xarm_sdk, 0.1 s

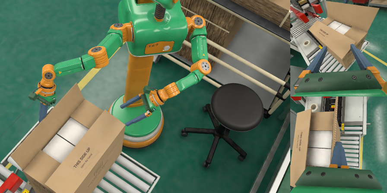R 379 -561 1063, 46 -27 -85, -71 -68 -17, 0. L 417 -212 1075, 10 -84 -54, -99 -5 -11, 80. Camera 1079 -425 2481, -46 20 -87, 21 97 11
right.set_servo_cartesian([378.8, -561.0, 1063.1, -168.4, -30.1, -52.2])
right.set_gripper_position(0)
left.set_servo_cartesian([417.3, -211.5, 1075.1, -168.4, -56.8, -96.9])
left.set_gripper_position(850)

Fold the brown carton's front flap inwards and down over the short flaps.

right.set_servo_cartesian([412.4, -526.8, 1067.7, -168.4, -29.8, -52.1])
right.set_gripper_position(2)
left.set_servo_cartesian([421.3, -207.7, 1078.1, -169.1, -56.5, -95.4])
